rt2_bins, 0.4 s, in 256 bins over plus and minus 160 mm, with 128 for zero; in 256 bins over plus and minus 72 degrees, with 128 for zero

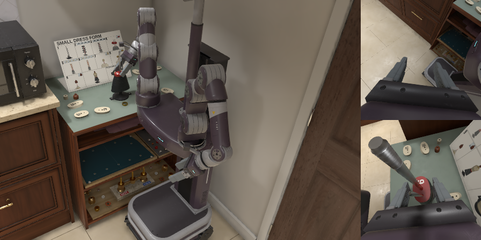R 72 -472 963, 68 1 -74, 0 -100 -2, 59. L 251 331 940, 42 -58 -70, -82 -58 -1, 69. Base. Camera 872 1086 1884, -52 -63 -58, -80 59 7

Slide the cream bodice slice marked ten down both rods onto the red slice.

0 111 127 143 128 129 127 94 128 128 128 128 128 128 67 128 128 128
